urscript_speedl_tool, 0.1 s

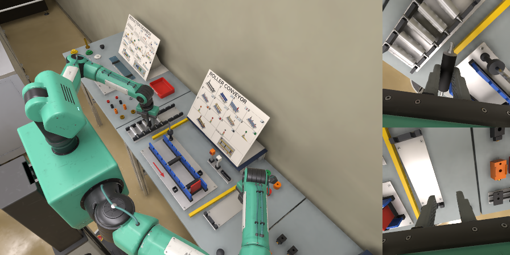R 207 1039 455, -1 100 -2, 53 -1 -85, 36. L -236 1097 949, 1 100 0, 94 -1 -35, 21. Base. Camera 1217, -1 77 64, 100 1 0

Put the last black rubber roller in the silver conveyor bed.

speedl(in_tool([0.000, 0.000, 0.000, 0.00, 0.00, 0.00]), a=5) # right
rq_move(172) # right
speedl(in_tool([-0.129, 0.189, 0.004, 0.07, 0.04, 1.24]), a=5) # left
rq_move(255) # left
set_base([0.000, 0.000, 0.00])
